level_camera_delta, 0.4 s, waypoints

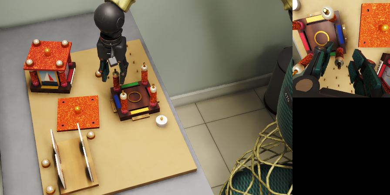R -103 939 899, 0 100 0, -98 0 19, 46. Camera 1077, 0 76 65, 100 0 0

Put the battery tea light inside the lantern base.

R514462490500501500500
